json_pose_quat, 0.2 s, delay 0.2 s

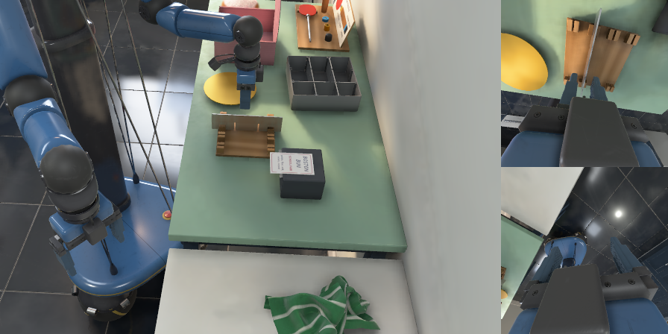R 562 -343 209, 0 0 -100, 0 -100 0, 94. L 366 263 117, 0 1 -100, 69 -73 -1, 28. Base. Camera 1092 -522 980, -45 51 -73, 72 70 5
{"right": {"position": [0.562, -0.343, 0.209], "rotation": [0.000, 1.000, 0.000, 0.000], "gripper": 0.094}, "left": {"position": [0.366, 0.263, 0.117], "rotation": [0.004, -0.929, -0.370, -0.002], "gripper": 0.028}, "base": [0.000, 0.000, 0.000]}

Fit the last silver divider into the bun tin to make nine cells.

{"left": {"position": [0.365, 0.257, 0.116], "rotation": [-0.001, -0.929, -0.370, 0.001]}}
